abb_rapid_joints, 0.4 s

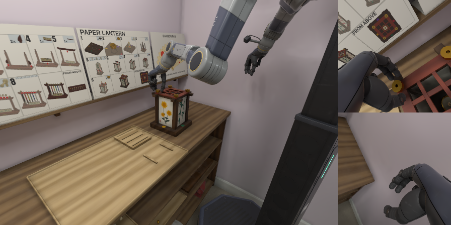R joints -97 76 139 132 -24 -33 -30, 302 -198 328, 0 0 -100, 83 -56 0, 34, tips 15 23 125, 24 71 126, 6 71 125, -10 40 67, -21 39 60. L joints 61 23 -74 85 0 -61 40, 521 266 237, 0 -1 -100, -93 -35 0, 34, tips 15 -22 125, 24 -71 125, 6 -72 126, -10 -41 66, -21 -39 60. Torso joints 836. Base. Camera -256 693 498, 76 -49 -41, -53 -85 3
T_ROB_R: MoveAbsJ [-96.8,75.6,139.3,131.5,-24.0,-32.9,-30.3], vmax, fine, tool0;
T_ROB_R: g_MoveTo 33.7;
T_ROB_R: Set_thumb [14.9,22.6,124.6];
T_ROB_R: Set_index [23.8,71.3,125.5];
T_ROB_R: Set_middle [6.3,71.2,125.1];
T_ROB_R: Set_ring [-9.8,40.2,66.6];
T_ROB_R: Set_little [-21.2,39.2,59.9];
T_ROB_L: MoveAbsJ [60.5,23.0,-74.5,85.0,0.1,-61.2,39.8], vmax, fine, tool0;
T_ROB_L: g_MoveTo 34.4;
T_ROB_L: Set_thumb [15.3,-21.7,124.6];
T_ROB_L: Set_index [24.2,-70.8,125.2];
T_ROB_L: Set_middle [6.0,-71.5,125.5];
T_ROB_L: Set_ring [-10.0,-40.6,65.8];
T_ROB_L: Set_little [-21.5,-39.1,59.6];
Set_torso [836.3];
Set_base [0.0,0.0,0.0];

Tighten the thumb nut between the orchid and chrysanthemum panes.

T_ROB_R: MoveAbsJ [-96.9,75.7,139.4,131.6,-23.8,-32.8,-30.2], vmax, fine, tool0;
T_ROB_R: g_MoveTo 33.8;
T_ROB_R: Set_thumb [15.0,22.8,124.6];
T_ROB_R: Set_index [23.7,70.9,125.5];
T_ROB_R: Set_middle [6.3,70.7,125.0];
T_ROB_R: Set_ring [-9.9,41.1,66.1];
T_ROB_R: Set_little [-21.3,39.1,59.7];
T_ROB_L: MoveAbsJ [33.8,27.9,-60.2,74.8,-13.1,-86.9,86.0], vmax, fine, tool0;
T_ROB_L: g_MoveTo 34.7;
T_ROB_L: Set_thumb [15.2,-21.9,124.6];
T_ROB_L: Set_middle [6.0,-71.0,125.5];
T_ROB_L: Set_ring [-10.0,-40.6,65.9];
T_ROB_L: Set_little [-20.7,-38.8,59.6];
Set_base [0.0,0.1,0.0];
